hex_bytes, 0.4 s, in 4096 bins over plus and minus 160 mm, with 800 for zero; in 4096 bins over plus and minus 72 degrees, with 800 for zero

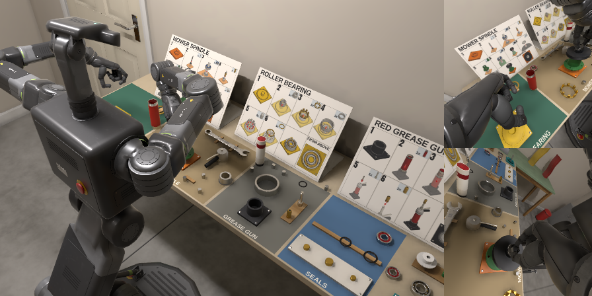R -158 902 1160, 0 100 0, 41 0 -91, 6, tips 14 32 124, 15 61 125, 6 45 63, -10 43 56, -22 41 51. L -438 853 1376, 17 94 -30, -88 0 -48, 18, tips 17 -24 106, 17 -70 107, 6 -43 74, -10 -41 66, -21 -39 60. Base. Camera 1054, 0 65 76, 100 0 0

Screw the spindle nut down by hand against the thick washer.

7FB7F68077FD802779E407FA79B80F7EA85180D8008008008037F1801800800800800800800800800800D1B800800800800800800800800800800800800800800800800800800
